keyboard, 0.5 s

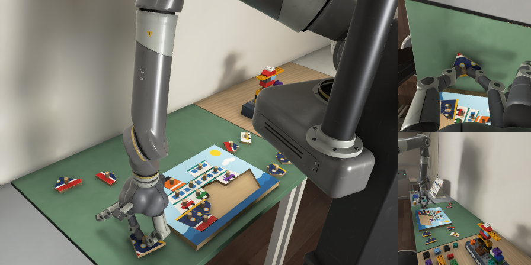R -73 743 711, 0 100 0, -82 0 57, 9, tips 0 -19 176, 30 122 160, 0 13 178, -30 119 162. Base. Camera 782, 4 52 85, 100 -9 0

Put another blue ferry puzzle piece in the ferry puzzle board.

> d41 r37 w40 q9 x9 thumb 0 6 -1 index 0 -14 11 middle 0 -7 -3 ring 0 -14 11
